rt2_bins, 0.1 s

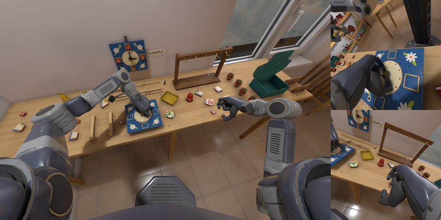R 434 -267 991, -1 34 -94, 98 17 6, 19, tips 17 23 107, 17 71 107, 6 43 74, -9 40 66, -21 39 59. L 493 128 887, 0 0 -100, 57 82 0, 11, tips 19 -28 106, 18 -66 107, 7 -43 65, -9 -41 58, -22 -41 52. Base. Head 0 55. Camera 106 0 1488, 57 0 -82, 0 -100 0

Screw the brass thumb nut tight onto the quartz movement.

0 128 128 128 128 128 128 204 128 128 128 128 128 128 128 128 128 128 128 128 128 128 128 128 128 127 128 128 165 224 127 129 128 128 128 128 128 128 130 127 128 130 128 129 129 128 128 128 128 128
